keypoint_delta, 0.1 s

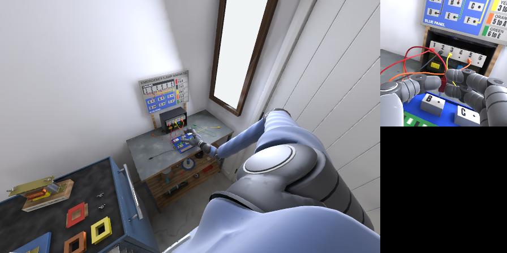R -56 766 785, -71 3 70, 69 -19 70, 5, tips 0 -16 158, 15 12 159, -15 12 160. Base. Head -41 41. Camera 1642, 0 66 75, 100 0 0

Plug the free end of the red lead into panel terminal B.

R502512502503498504496500496t500502500i500498499m500498499 B500500500
